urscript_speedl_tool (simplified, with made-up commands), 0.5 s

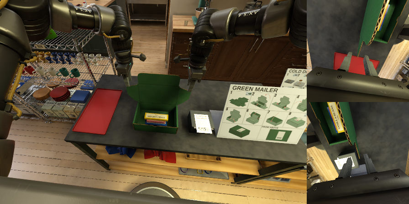R 183 420 459, 0 100 0, 11 0 99, 35. L -132 423 498, 0 100 0, -11 0 -99, 36. Base. Camera 655, 0 76 64, 100 0 0

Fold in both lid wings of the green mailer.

right: speedl(in_tool([-0.004, 0.000, 0.063, 0.00, 0.00, 0.02]), a=5)
right: rq_move(173)
left: speedl(in_tool([0.004, 0.003, 0.060, 0.00, 0.00, 0.02]), a=5)
left: rq_move(172)
set_base([0.000, 0.000, 0.000])
